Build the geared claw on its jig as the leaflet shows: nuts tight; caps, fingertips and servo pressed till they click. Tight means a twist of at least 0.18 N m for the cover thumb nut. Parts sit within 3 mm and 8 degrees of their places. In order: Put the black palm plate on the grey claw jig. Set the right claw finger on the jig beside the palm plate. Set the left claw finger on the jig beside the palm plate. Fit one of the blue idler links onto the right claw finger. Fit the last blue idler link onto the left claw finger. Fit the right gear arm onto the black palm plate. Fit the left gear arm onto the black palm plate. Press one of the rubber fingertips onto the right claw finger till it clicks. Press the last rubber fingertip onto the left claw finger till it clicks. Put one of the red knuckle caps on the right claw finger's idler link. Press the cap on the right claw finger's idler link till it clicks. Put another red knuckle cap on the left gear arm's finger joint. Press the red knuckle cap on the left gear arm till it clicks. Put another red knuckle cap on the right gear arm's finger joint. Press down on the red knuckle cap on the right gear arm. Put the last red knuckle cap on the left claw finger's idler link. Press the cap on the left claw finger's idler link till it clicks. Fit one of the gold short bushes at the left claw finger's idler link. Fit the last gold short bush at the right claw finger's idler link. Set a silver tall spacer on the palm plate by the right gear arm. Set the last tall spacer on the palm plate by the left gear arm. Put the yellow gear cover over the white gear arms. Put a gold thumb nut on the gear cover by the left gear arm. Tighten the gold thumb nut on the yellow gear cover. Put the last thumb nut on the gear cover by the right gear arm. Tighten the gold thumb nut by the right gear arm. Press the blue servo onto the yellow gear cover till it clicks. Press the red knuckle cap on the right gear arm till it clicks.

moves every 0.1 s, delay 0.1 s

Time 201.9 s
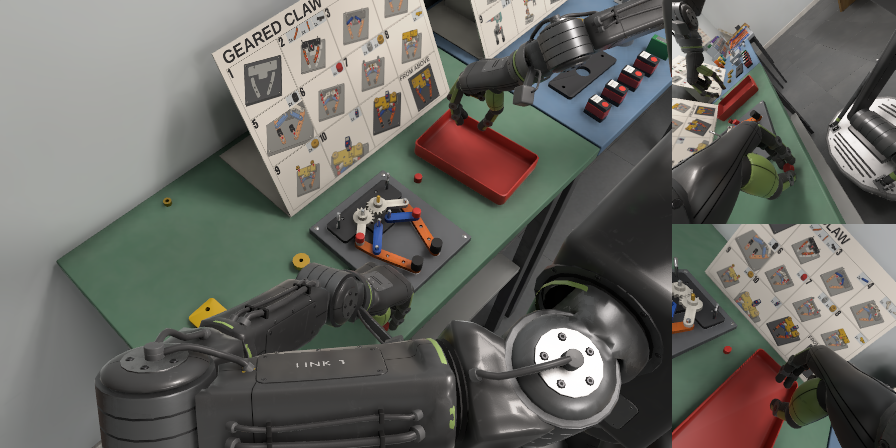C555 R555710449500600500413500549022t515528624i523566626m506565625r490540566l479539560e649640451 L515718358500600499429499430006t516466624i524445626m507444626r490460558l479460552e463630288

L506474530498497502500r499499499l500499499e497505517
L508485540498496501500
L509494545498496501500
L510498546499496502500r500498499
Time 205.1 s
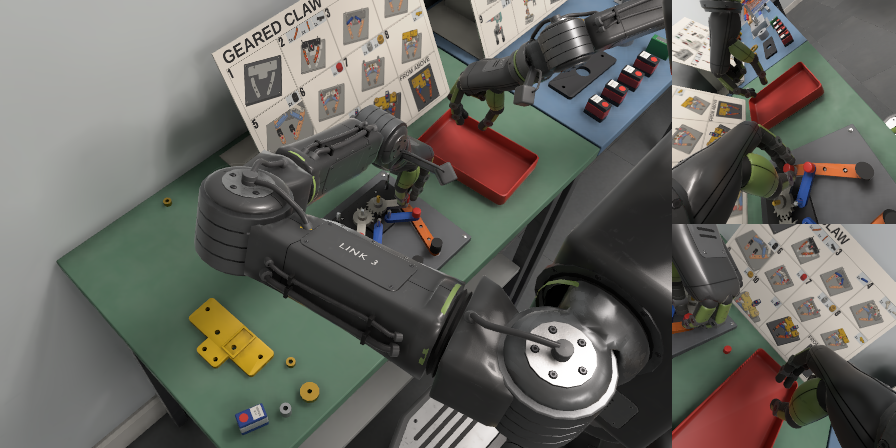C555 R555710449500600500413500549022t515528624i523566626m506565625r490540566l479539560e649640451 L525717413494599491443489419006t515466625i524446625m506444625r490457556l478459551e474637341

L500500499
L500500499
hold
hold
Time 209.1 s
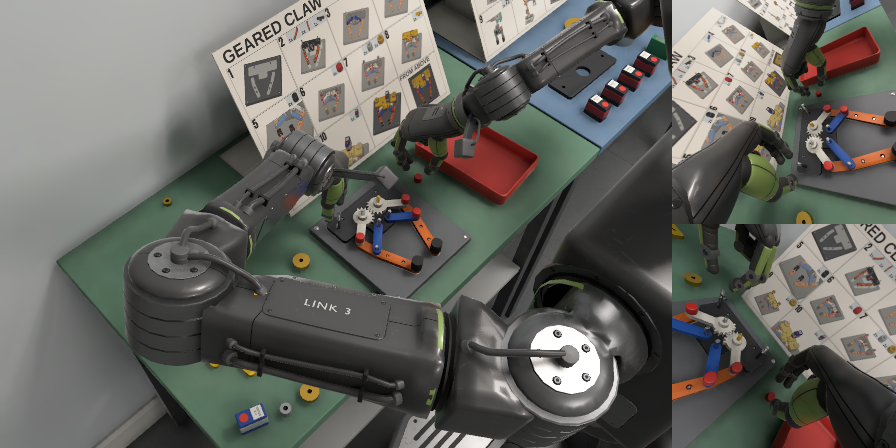C555 R531719430501600500409501542022t515528624i523566626m506565625r490540566l479539560e618649455 L492707399499600493485493401020t515471625i524435625m507435625r490460566l479461560e463629313

L452499487502480501500e497502475
L452500490502480501500
L451500495501480501500
L451500501501480501500
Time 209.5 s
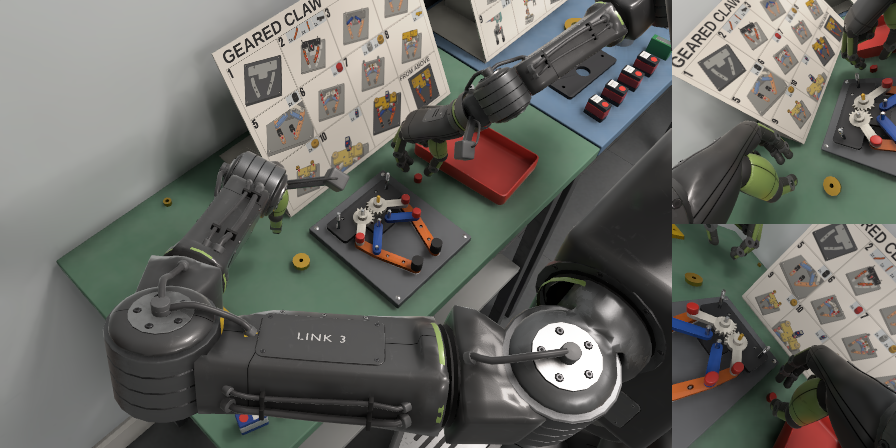C555 R531719430500600500409500542022t515528624i523566626m506565625r490540566l479539560e618649455 L470707394501600496516496401020t515471625i524435625m507435625r490460566l479461560e462630302

L452498508501480501500
L455499515501481501500e501503520
L457499522502480502500e503502528
L461506524502480502500
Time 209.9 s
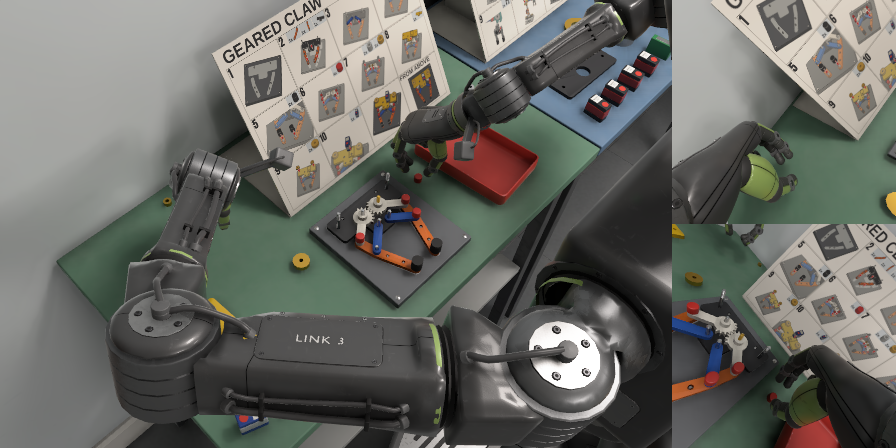C555 R531720430500600500409500542022t515528624i523566626m506565625r490540566l479539560e618650455 L446707398502600498548497413020t515471625i524435625m507435625r490460566l479461560e462632308

L468517522501481502500
L477523516501485502500
L489526508501491502500
L497519503501496501500
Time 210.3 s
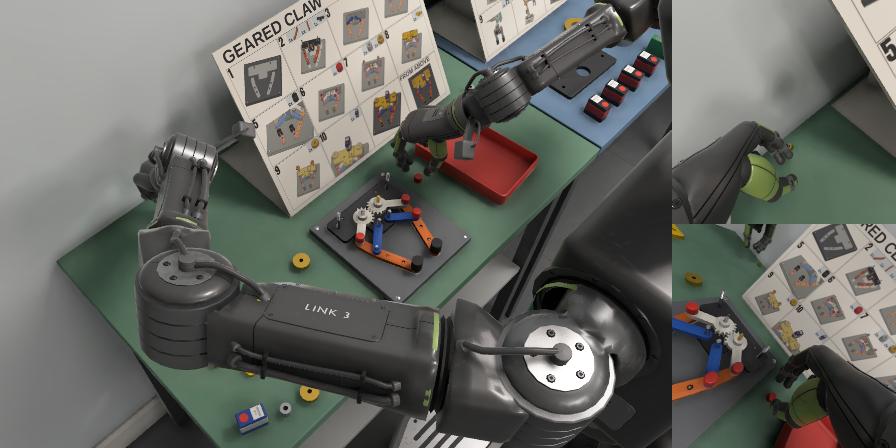C555 R531720430500600500409500542022t515528624i523566626m506565625r490540566l479539560e619650455 L433716406501600500569499428020t515471625i524435625m507435625r490460566l479461560e464639319

L501508500
L501500499500500501500
hold
hold
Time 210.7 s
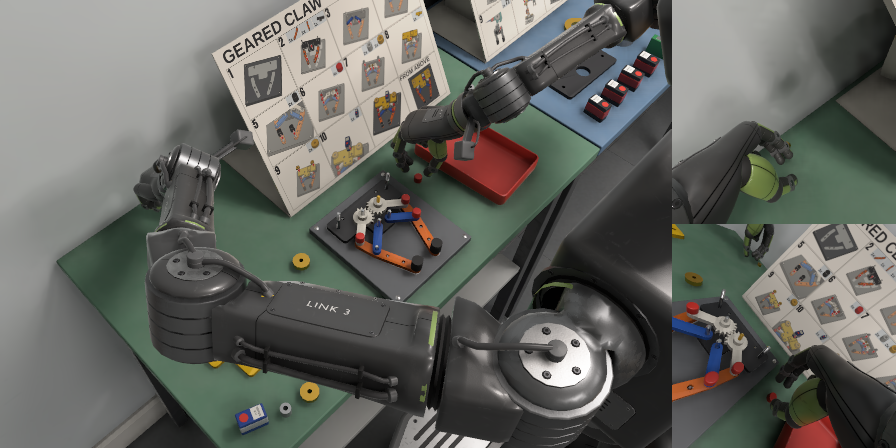C555 R531720430500600500409500542022t515528624i523566626m506565625r490540566l479539560e619650455 L433719407500600500571500429020t515471625i524435625m507435625r490460566l479461560e465641320

hold
L501499500
L502499500
L502499500
hold
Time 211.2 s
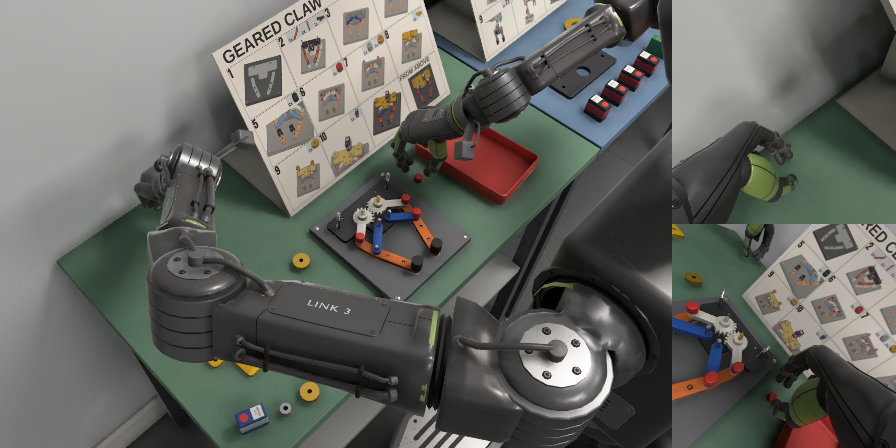C555 R531720430500600500409500542022t515528624i523566626m506565625r490540566l479539560e619650455 L433719407500600500571500429020t515471625i524435625m507435625r490460566l479461560e465641320

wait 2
Lt500504501i499494502m499504498
Lt500517502i498481503m499515486
Lt500531500i494468500m499522467
Lt500535497i495468496m500517460
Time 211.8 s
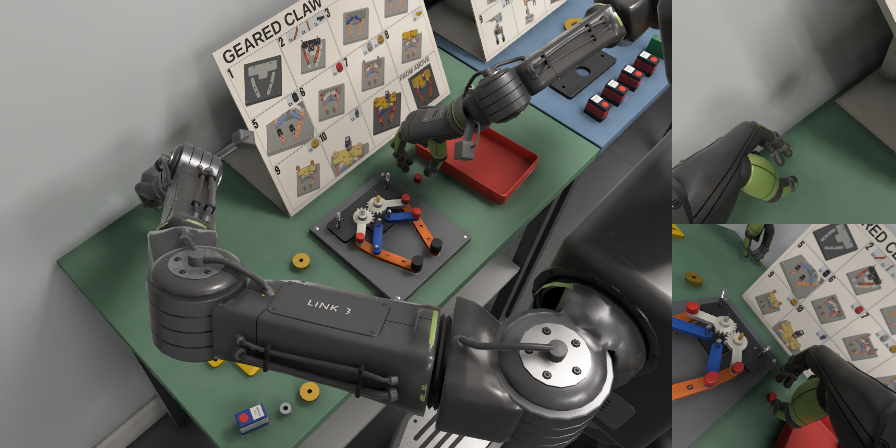C555 R531720430500600500409500542022t515528624i523566626m506565625r490540566l479539560e619650455 L433719407500600500571500429026t515476626i523427628m506442621r490460566l479461560e465641320

Lt501526496i494479495m501503469
Li496490497m501500484
hold
Lt500501500m500500496
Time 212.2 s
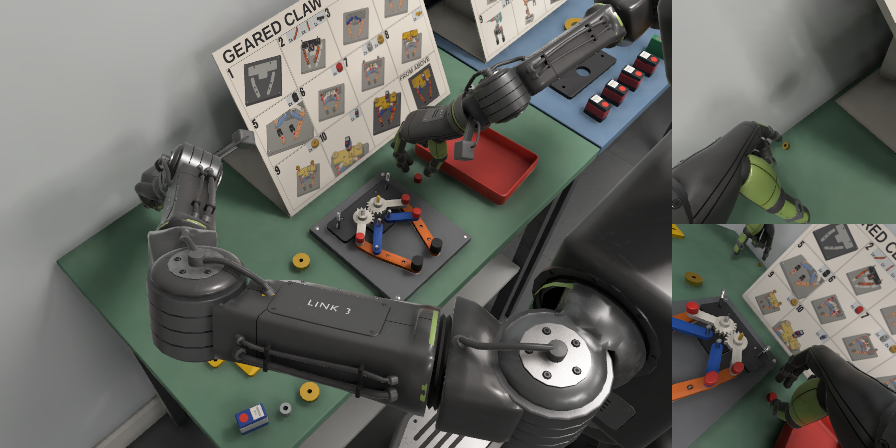C555 R531720430500600500409500542022t515528624i523566626m506565625r490540566l479539560e619650455 L433719407500600500571500429071t515512623i516394624m506457577r490460566l479461560e465641320

hold
hold
R502503499 Lt500498501i500505502
R504507499 Lt500489502i500510502
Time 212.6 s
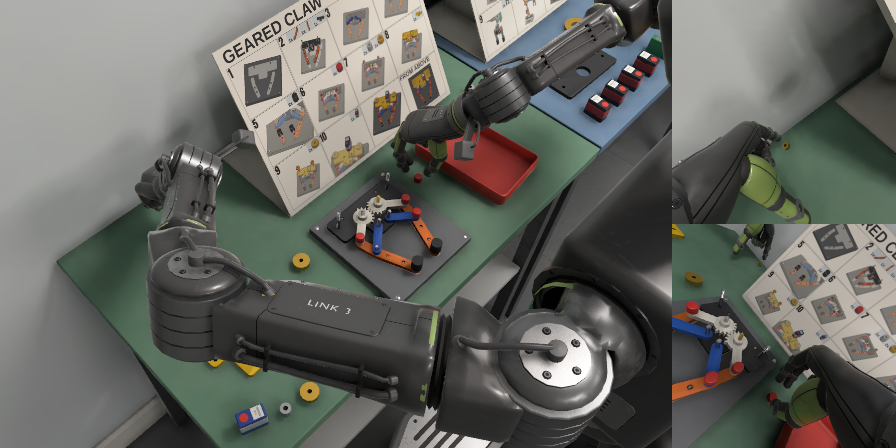C555 R531720430500600500409500542022t515528624i523566626m506565625r490540566l479539560e619650455 L433719407500600500571500429072t515512623i515394624m506456574r490460566l479461560e465641320

R504509499500500501500 Lt500489501
R502509499 Lt500494500i500506500
R501508499 Lt500498500i500503500
R500506499 Lt500485501i500517501m500500498r500500498l500499498
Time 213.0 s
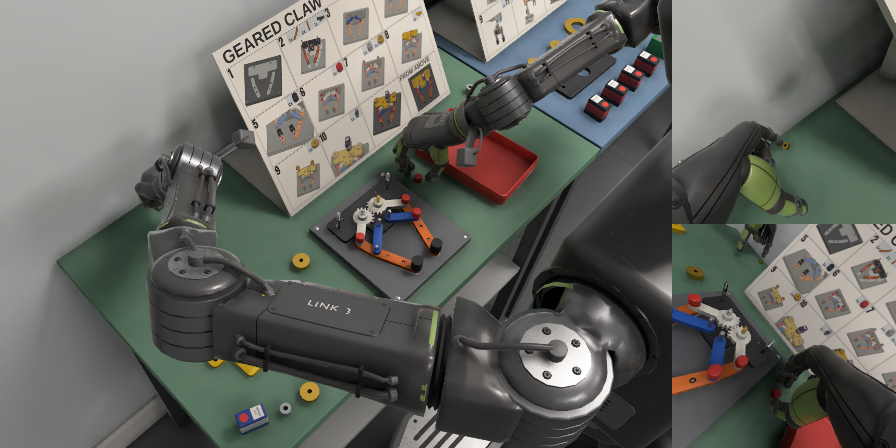C555 R532724430499600500409499542022t515528624i523566626m506565625r490540566l479539560e620653455 L433719407500600500571500429056t515502624i515405626m506456574r490460566l479461560e465641320

R500503500 Lt500499500i500499500m500501500r500500501l500499500
Lr500500501l500500501
R501499499 Li500491499m500500501
hold
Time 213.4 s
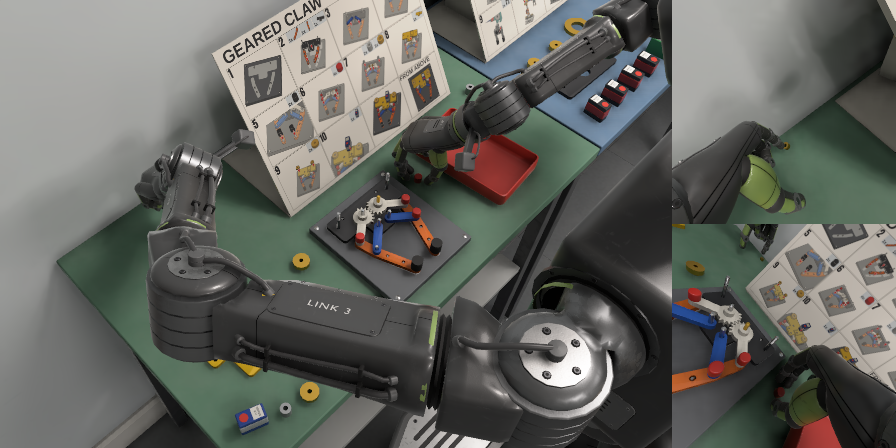C555 R532726430499600500409499542022t515528624i523566626m506565625r490540566l479539560e619654455 L433719407500600500571500429050t515498625i515408626m506457574r490460566l478461559e465641320

hold
R501500499
R501501499
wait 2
Rt500505500i500494500m500495500
hold
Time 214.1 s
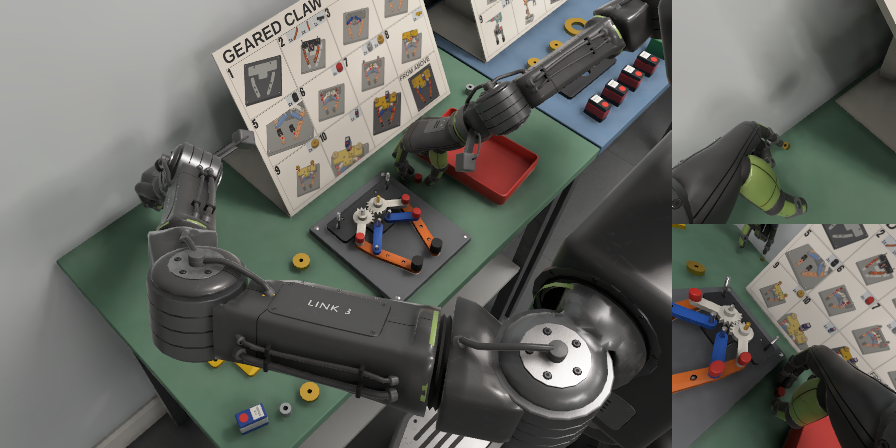C555 R532726430499600500409499542021t515528625i523565626m506564625r490540566l479539560e620654455 L433719407500600500571500429055t515501624i515405626m506456574r490460566l478461560e465641320

Rt500506500i500494500m500495500
Rt500506500i500494500m500495500
R500502500t500507499i500494499m500495500
Rt500508499i500494499m500495500
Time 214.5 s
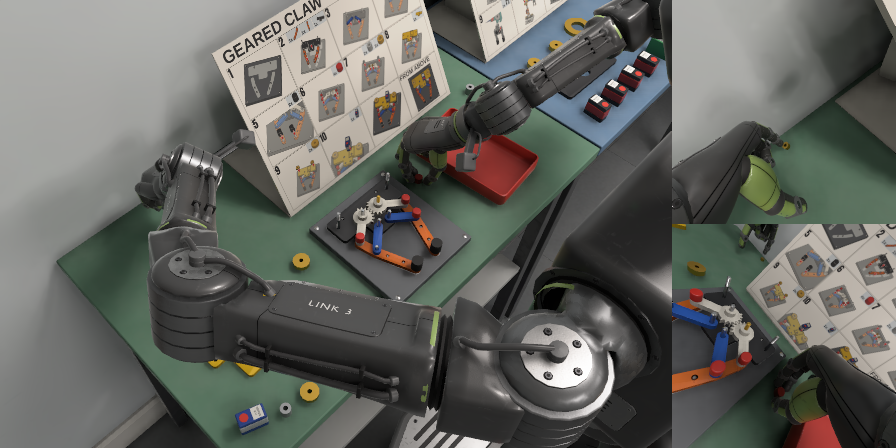C555 R532725430499600500409500542011t515531625i524556626m506557625r490540566l479539560e619654455 L433719407500600500571500429055t515501624i515405626m506456574r490460566l478461560e465641321

Rt500509499i500494500m500495500
Rt501505499i499500500m500499500
Rt501510497i499499499m500498498r500500499l500500499
Rt501513496i499498498m500497498r500500497l500500497
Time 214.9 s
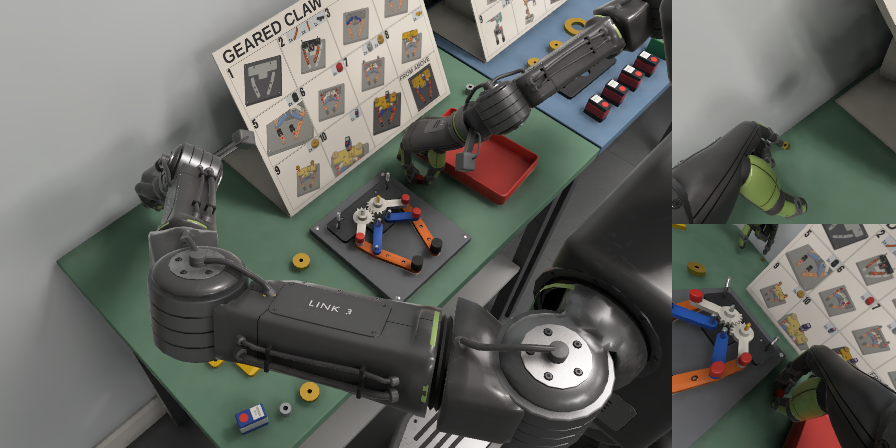C555 R532725430500600500409500542008t515532626i523555626m506556626r490540566l479539560e619654455 L433719407500600500571500429055t515501624i515405626m506456574r490460566l478461560e465641321

Rm500497498l501500497
Rt501512496i499495498m500495498r500500497
Rt501512497r500500497l501501497
hold
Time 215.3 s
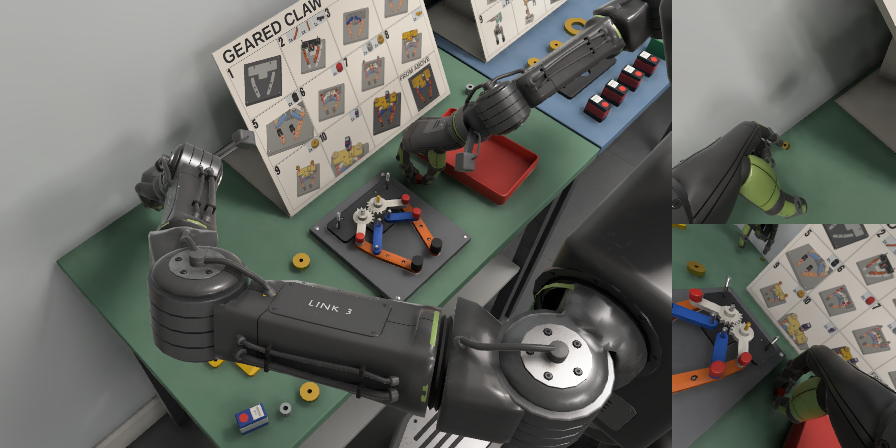C555 R532726430500600500409500542006t515534625i523555625m507556625r490540562l479539556e619654455 L433719407500600500571500429055t515501624i515405626m506456574r490460566l478461560e465641321

Rr500500497l500500498
R501495500r500500497l500500498
R501484499
R499472496501498500500
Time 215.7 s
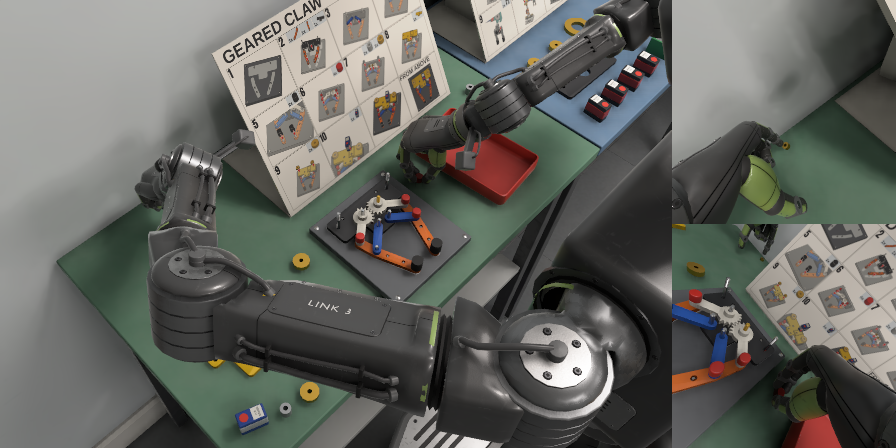C555 R532723430499600500409500542006t515534625i523555625m507556626r491540558l479540553e620653455 L433720407500600500571500429055t515501624i515405626m506456574r490460566l478461560e465641320

R497466492501494500500r499501498l500501498e497479504
R493468484500487500500
R487476473500479500500
R482485463500473500500r500502499l500501499
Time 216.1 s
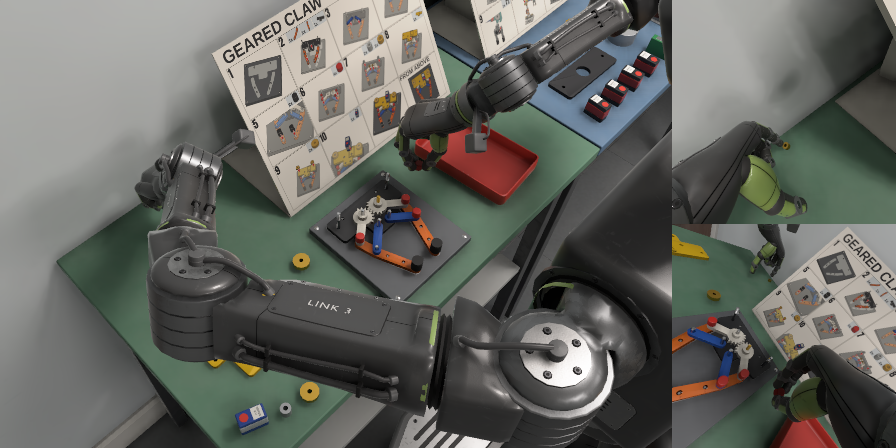C555 R530711425499600500404499528006t515534625i523555625m507556626r490541557l479541551e619646456 L433719407500600500571500429055t515501624i515405626m506456574r490460566l478461560e465641320

R481493458501470499500
R480497456501470500500e464491497
R480498456500470500500
R481501457500470500500
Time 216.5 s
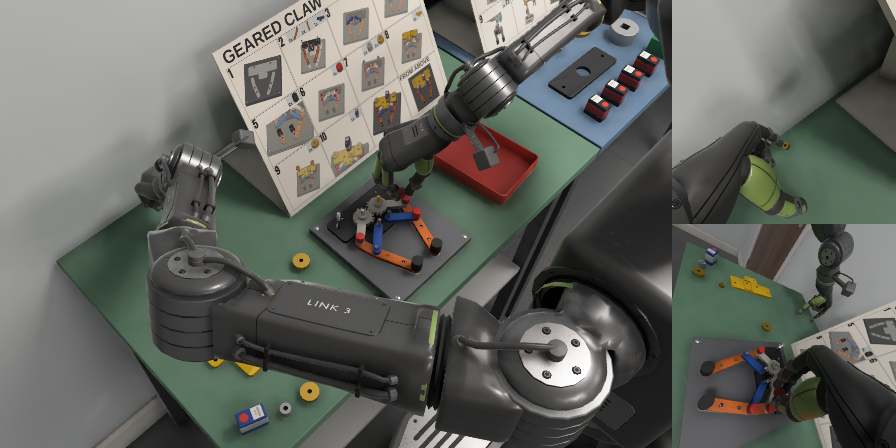C555 R520708404500600502403500478006t515534625i523555625m507556626r490542556l478542551e601641455 L433720407500600500571500429055t515501624i515405626m506456574r490460566l478461560e465641320

R481504459500471501500
R485508466500476501500
R491512479500484501500
R497512490500491501500
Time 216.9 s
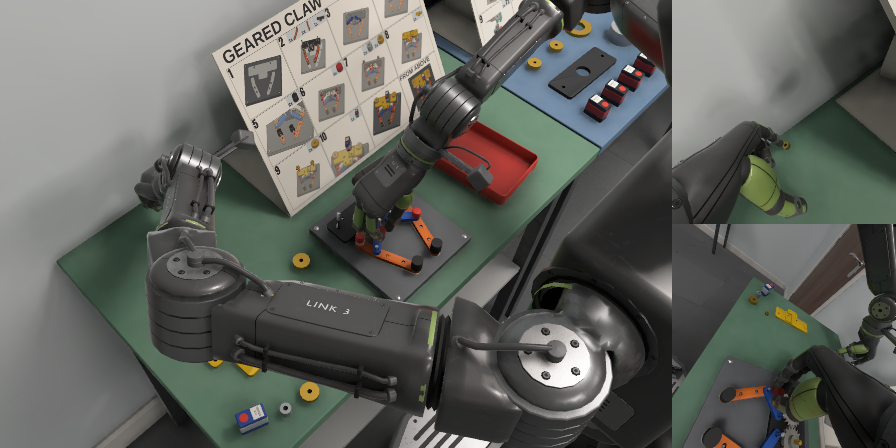C555 R513712389499600502417500445006t515534625i523555625m507556626r490542556l478542551e587640450 L433720407500600500571500429055t515501624i515405626m506456574r490460566l478461560e465641320

hold
hold
hold
hold
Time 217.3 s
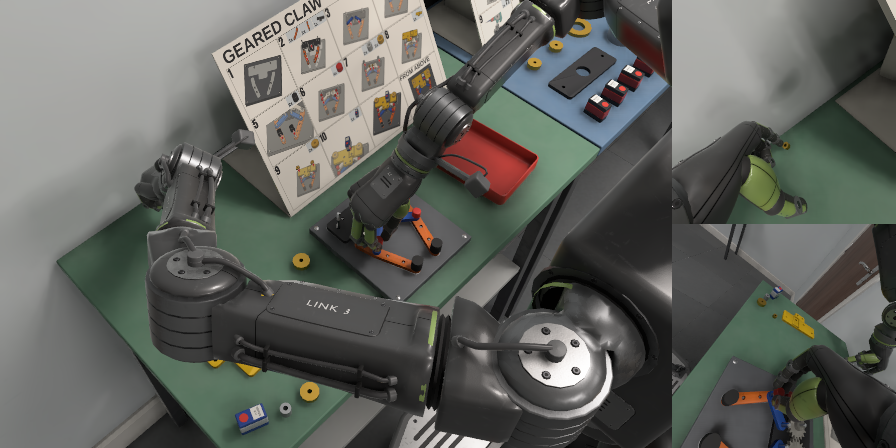C555 R513714389498600502418500442006t515534625i523555625m507556626r490542556l478542551e586641450 L433719407500600500571500429055t515501624i515405626m506456574r490460566l478461560e465641320

R501500499
hold
R500501500
R500503501
R500504500
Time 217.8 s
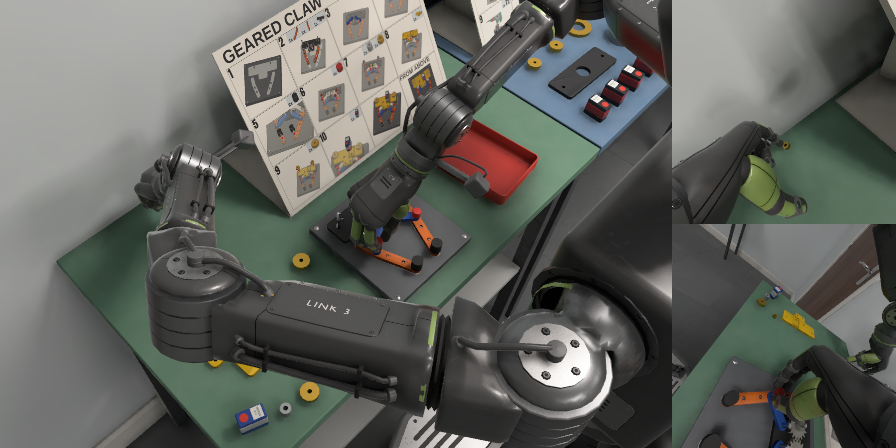C555 R512714389498600502418500443006t515534625i523555625m507556626r490542556l478542551e586642449 L433719407500600500571500429055t515501624i515405626m506456574r490460566l478461560e465641320

R501503500
R501502500500500500500
R501502500
R501502499m499494497
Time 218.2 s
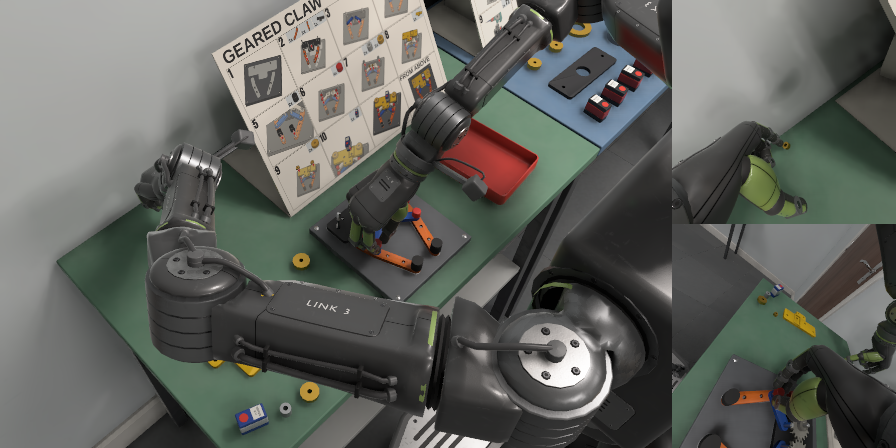C555 R512716389499600502418500443006t515534625i523555625m507556626r490542556l478542551e586643449 L433720407500600500571500429055t515501624i515405626m506456574r490460566l478461560e465641320

R501502499e497497499
R501502500e499498500
R501501500
hold
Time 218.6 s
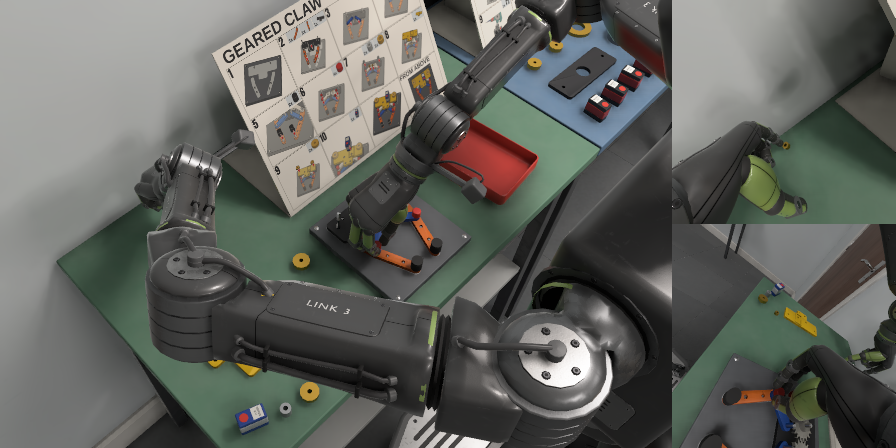C555 R512717389498600502418500442006t515534625i523555625m506556625r490542556l478542551e585643449 L433720407500600500571500429055t515501624i515405626m506456574r490460566l478461560e465641320

hold
Rt500508498i500497499m500496498
Rt500503499i500499499m500499499
Rt500499500i500501500m500501500
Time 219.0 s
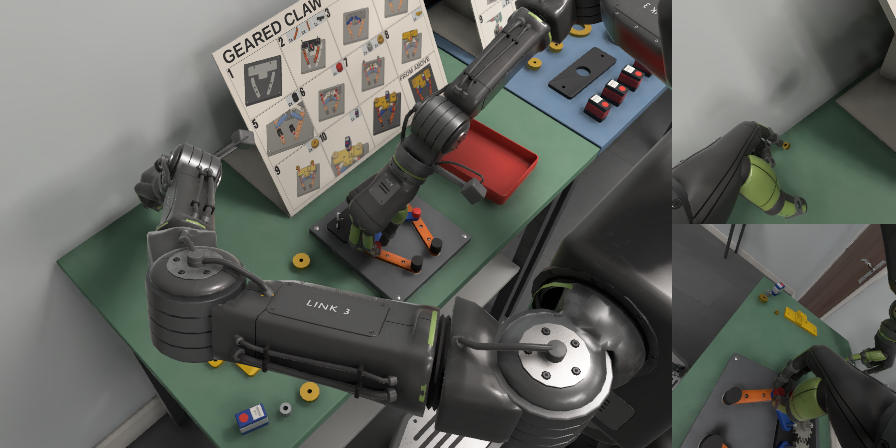C555 R512718389498600502418500443007t515534625i524555625m506556625r490542556l478542551e586643449 L433720407500600500571500429055t515501624i515405626m506456574r490460566l478461560e465641320

Rt500497500i500503500m500503500
Rt500495500i500505500m500505500
Rt500494499i500509500m500508500r500500503l500499504
Rt500497499i500507500m500506500r500499504l500499503
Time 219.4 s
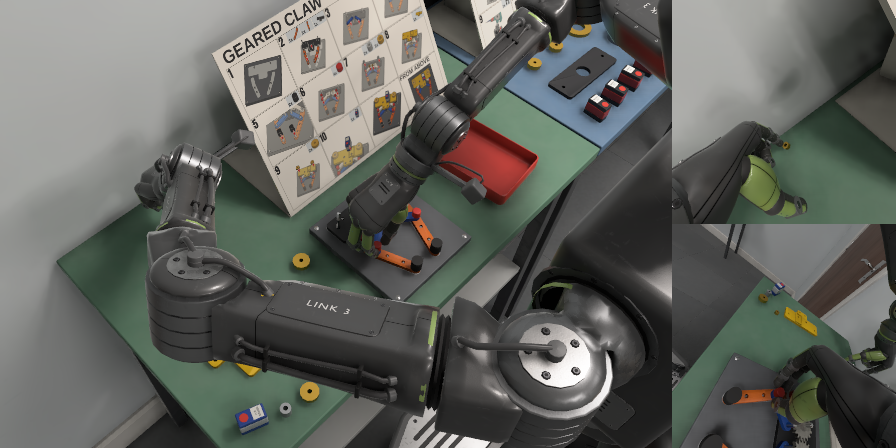C555 R512718389498600502418500443017t514529625i524561625m506562625r490542557l478541552e586643449 L433720407500600500571500429055t515501624i515405626m506456574r490460566l478461560e465641320

Rt501500499i500504500m500503500r500498507l501498505
R501498499r500499504l500500503
R501492499r500500504l500500503
R502486501t500501500r500500502l500500503
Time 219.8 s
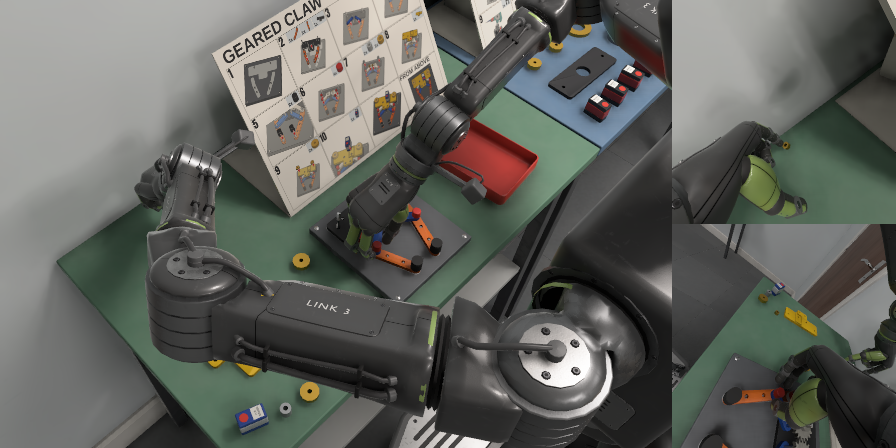C555 R512717389499600502418500443021t515529624i524564625m506565625r490541563l478540557e586642449 L433720407500600500571500429055t515501624i515405626m506456574r490460566l478461560e465641320

R503489505r500500502l500500502
R505496509r500500502
R506499510l501499501
R506499509r500499501l501499501
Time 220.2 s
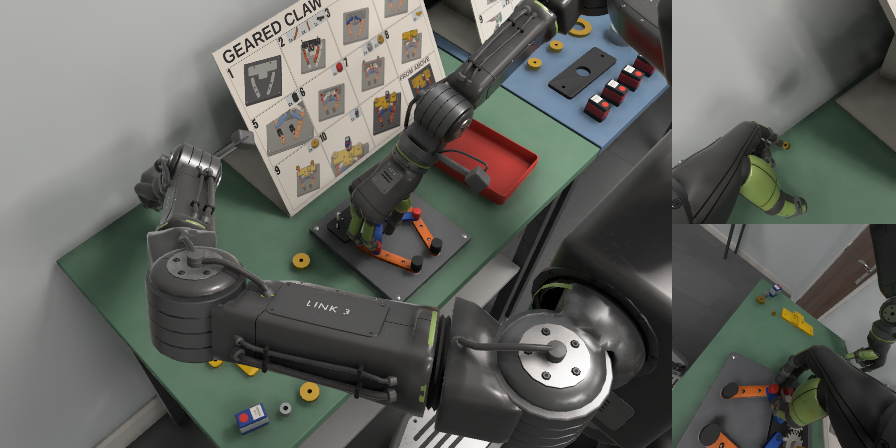C555 R514714392498600502418500443020t515529624i524564625m506565625r490541566l478540559e589640451 L433719407500600500571500429055t515501624i515405626m506456574r490460566l478461560e465641320

R504501505
R502503501
R501504499
R500503500
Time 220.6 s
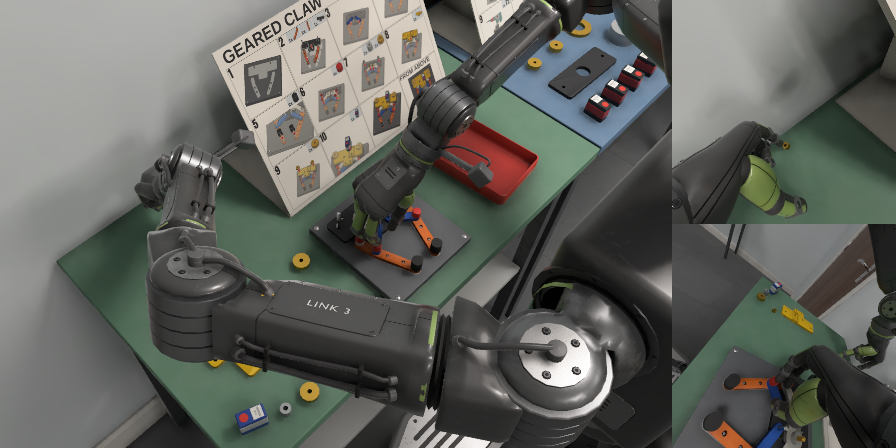C555 R514715393498600502418500443020t515529624i524564625m506565625r490540566l479539559e590640451 L433719407500600500571500429055t515501624i515405626m506456574r490460566l478461560e465641320

R501504500
R502505500i500501501
R502505501
R502505501
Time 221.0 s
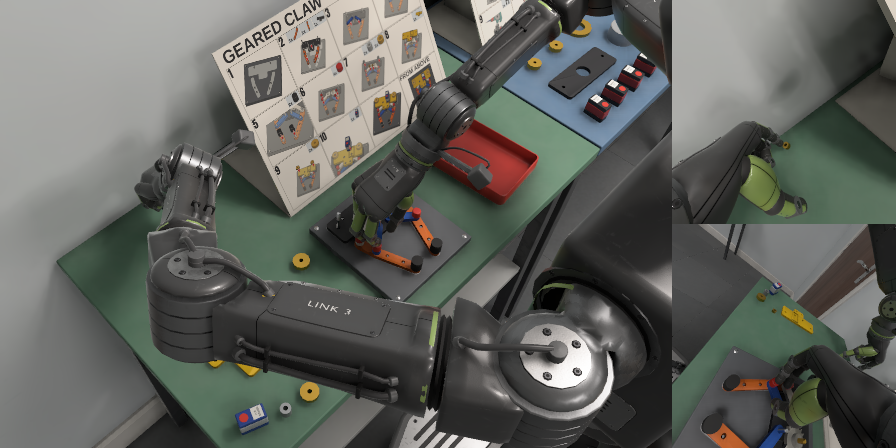C555 R514715393498600502418499442019t515529624i524563625m506565625r490540566l479539559e590641451 L433719407500600500571500429055t515501624i515405626m506456574r490460566l478461560e465641320

Ri500503501
hold
Ri500504502
R502505501
hold
R502506501i500505501
Ri501506501
hold
R502506501i501506502
Ri500507502
hold
R503504501t500498500i500510502m500502500 L500499500
R504495504501501499500 L497499504
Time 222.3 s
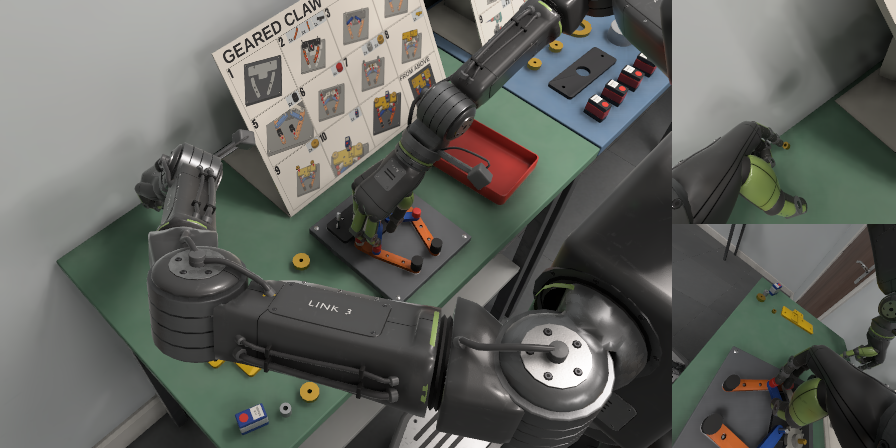C555 R514715393497600501418499442019t515529624i523562625m506565625r490540566l479539559e590641451 L433719407500600500571500429055t515501624i515405626m506456574r490460566l478461560e465641321

R507485509501503499500i501510502 L494499507
R515484522500508499500i501502500e523486508 L494499508
R525490535500514500500i500496499 L495498506
R530495541500517500500i500494498 L498497504
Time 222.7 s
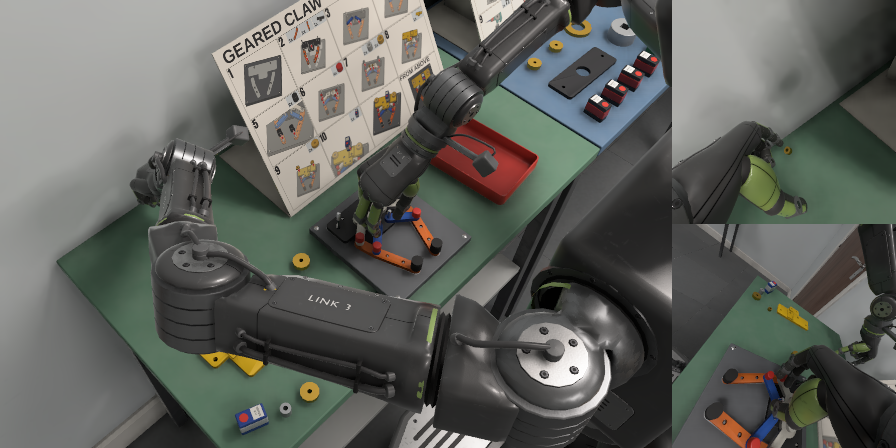C555 R517711398499600502415500447027t515527624i524572627m506567625r490540566l479539559e595637453 L430720410500600500571500429055t515501624i515405626m506456574r490460566l478461560e466642323

R531498542500517500500
R530499542500517500500i500498500
R529500542500517499500
R528500542500517499500e542496498
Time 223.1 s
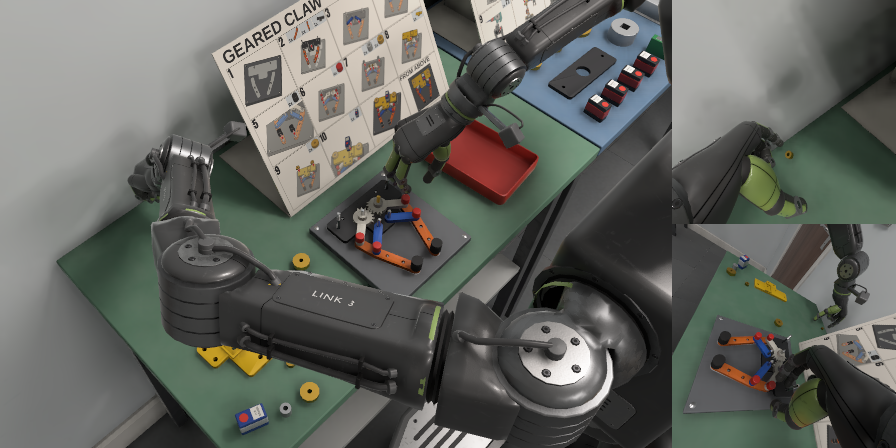C555 R532710420499600502403499475024t515527624i524566625m506567625r490540566l479539559e623638457 L430719411500600500570500429055t515501624i515405626m506456574r490460566l478461560e466642325

R528499542500516500500e540496495
R529499542500516500500e538497493
R529499542500517499500
R529499542500517499500
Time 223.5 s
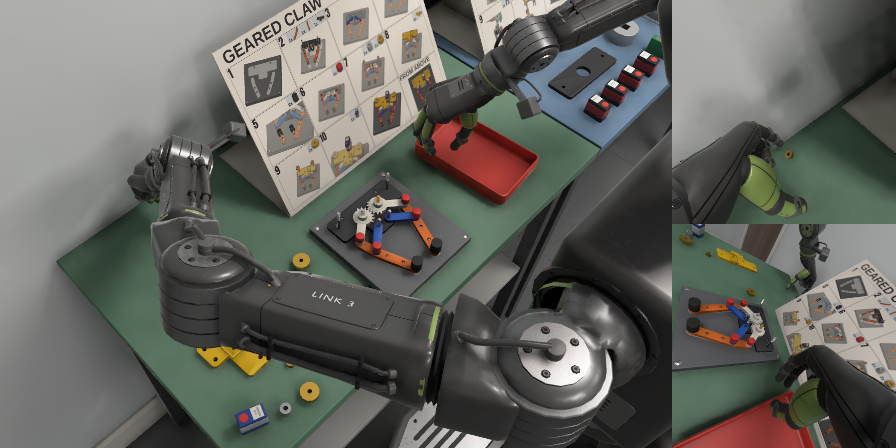C555 R543710437499600501400499497024t515527624i524566626m506567625r490540566l479539559e637636455 L430719411500600500571500429055t515501624i515405626m506456574r490460566l478461560e466642325

R528499542500517500500
R526500543500517500500
R524499544500517500500
R519499547500517500500
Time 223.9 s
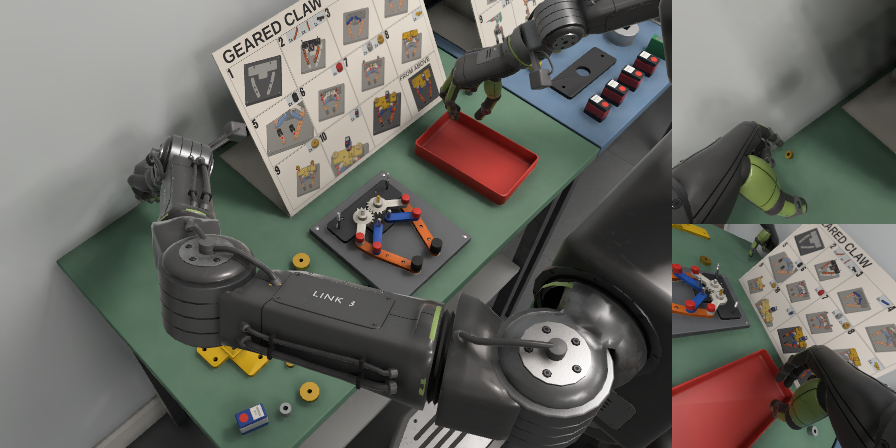C555 R556710459500600500403500526024t515527624i524566626m506567625r490540566l479539559e652637449 L430719411500600500571500429055t515501624i515405626m506456574r490460566l478461560e466642325

R513500548501517500500
R507506547501517499500
R502512542500516499500e483501508
R499518527500511500500e484502507
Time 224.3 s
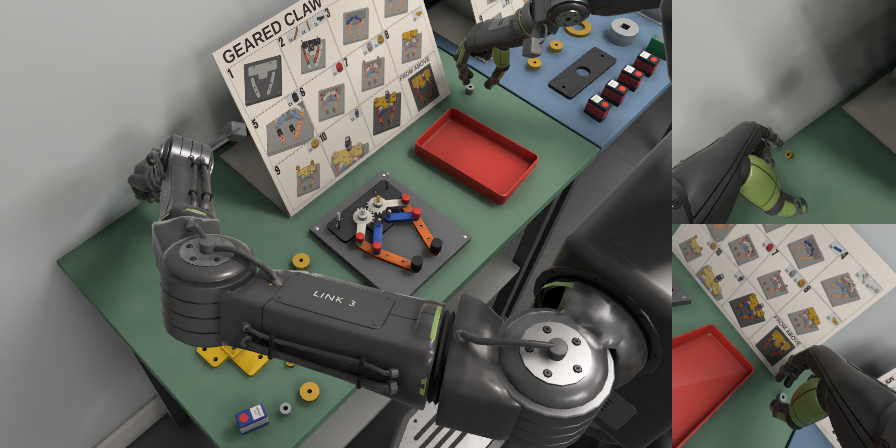C555 R561711478500600500412500547024t515527624i524566626m506567625r490540566l479539559e652637449 L430719411500600500571500429055t515501624i515405626m506456574r490460566l478461560e466642325

R499520512501506501500
R501513502501503500500
R500503499
hold
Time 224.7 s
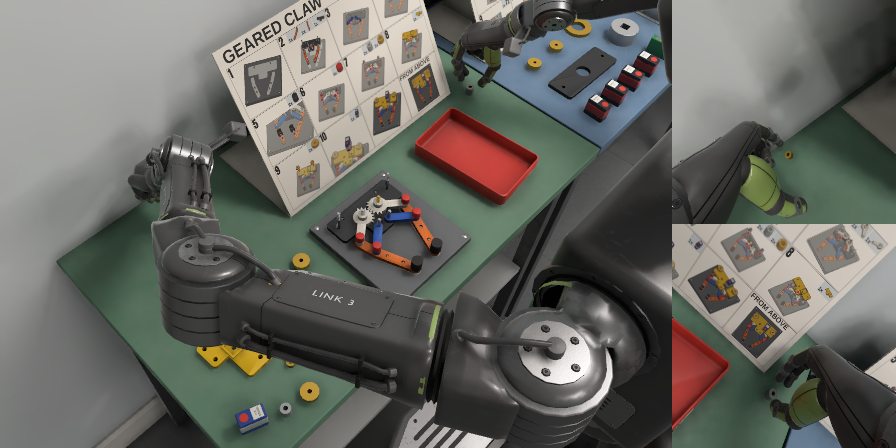C555 R561719486500600500418500558024t515527624i524566626m506567625r490540566l479539559e647639451 L430719411500600500570500429055t515501624i515405626m506456574r490460566l478461560e466642325

R500499499
hold
hold
L500507499
L500514498
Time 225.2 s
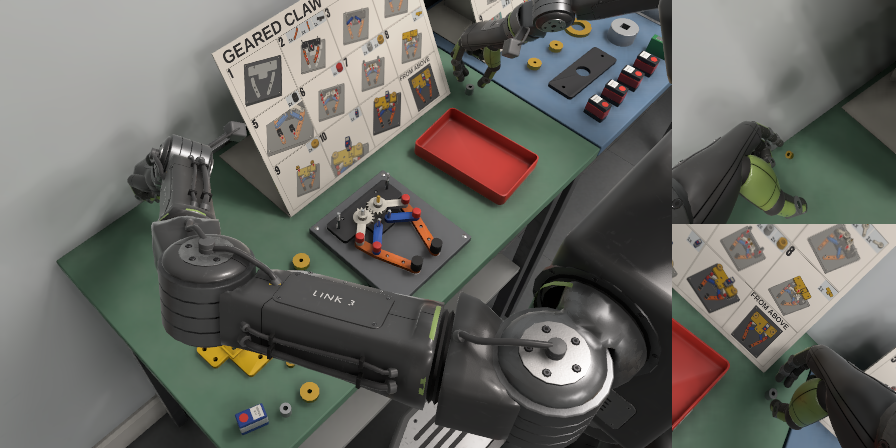C555 R561719486500600500418500557024t515527624i524566626m506567625r490540566l479539559e647639451 L430719411500600500571500429055t515501624i515405626m506456574r490460566l478461560e466642325

L500515498
L500510498
L503505496
L507501493
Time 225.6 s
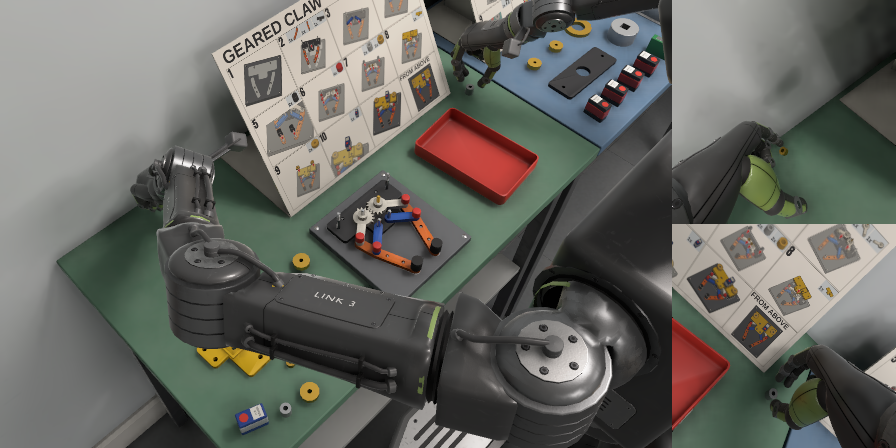C555 R561719486500600500418500557024t515527624i524566626m506567625r490540566l479539559e647639451 L429725411500600500571500429055t515501624i515405626m506456574r490460566l478461560e467646326

L509501490
L509501489i500502500
L509501489i500503500e497495493
L507501491t499501500
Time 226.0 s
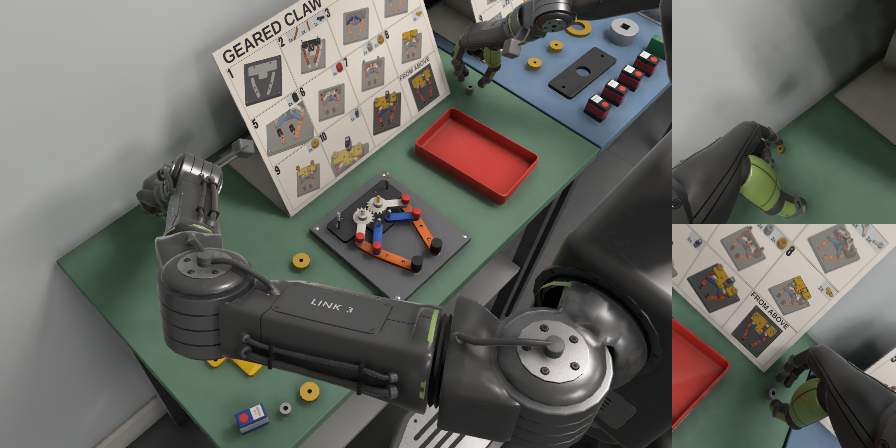C555 R561719486500600500418500557024t515527624i524566626m506567625r490540566l479539559e647639451 L432725408499600500571501429056t515501624i515404625m506456574r490460566l478461560e466645322

L503500495
L501498498i500503501
L500493499
L500488500
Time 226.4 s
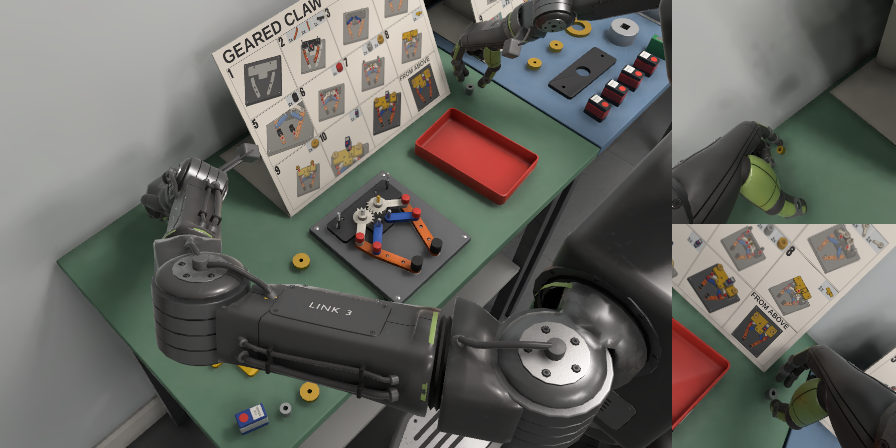C555 R561719486500600500418500557024t515527624i524566626m506567625r490540566l479539559e647639451 L434725406500600500571500429056t515502624i515405625m506456574r490460566l478461560e465644320

L499485499i500499500
L500486499
L500492499
L500497499
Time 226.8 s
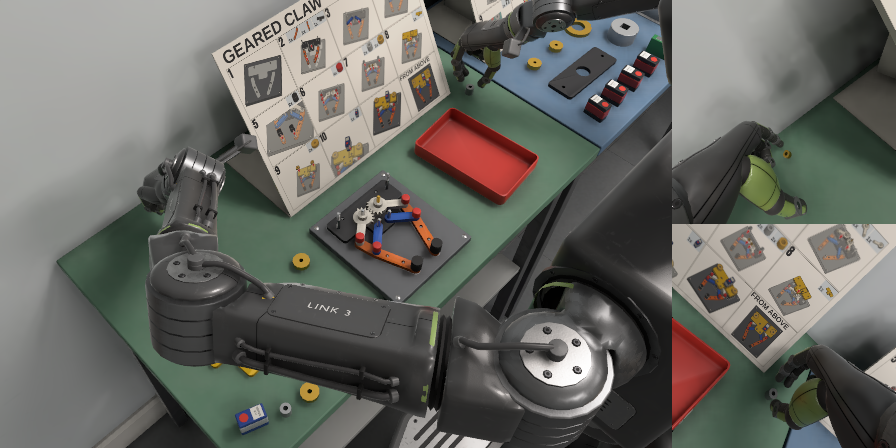C555 R561719486500600500418500557024t515527624i524566626m506567625r490540566l479539559e647639451 L434720406500600500570500429055t515502624i515406626m506456574r490460566l478461560e465641319

hold
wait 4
L500499498
hold
hold
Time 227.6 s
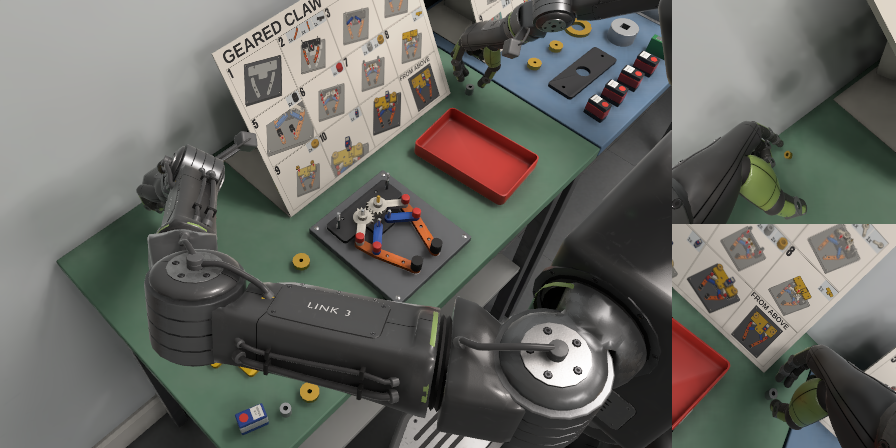C555 R561719486500600500418500557024t515527624i524566626m506567625r490540566l479539559e647639451 L434720406500600500571500429055t515502624i515406626m506456574r490460566l478461560e465641319

hold
Lt501493499i500508495
Lt501489492i500511490
Lt500488486i501513482
Lt500490484i501510486
